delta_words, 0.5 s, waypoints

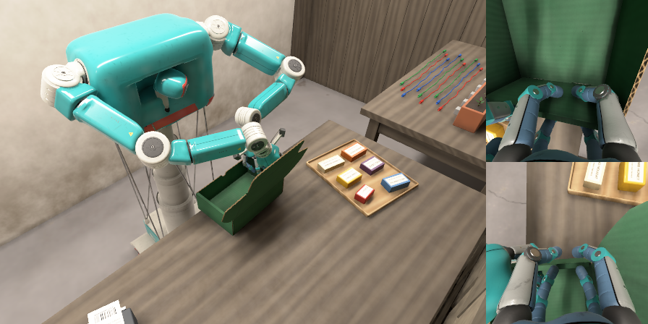R 103 790 845, 38 86 33, 3 35 -94, 35, tips 0 -19 123, 19 0 123, 0 29 127, -28 0 126. L 45 848 891, 18 97 -17, -98 17 -5, 19, tips 0 18 122, 17 0 121, 0 -14 121, -14 0 121. Base. Camera 1676, -1 67 74, 100 2 0

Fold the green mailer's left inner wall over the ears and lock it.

R left 35 up 32 near 22 tipaway 0 open 5t500492499i508500500m500498497r499500498 L right 1 tipaway 0 close 8t500492501i504500502m500500502r499500502 B500500500
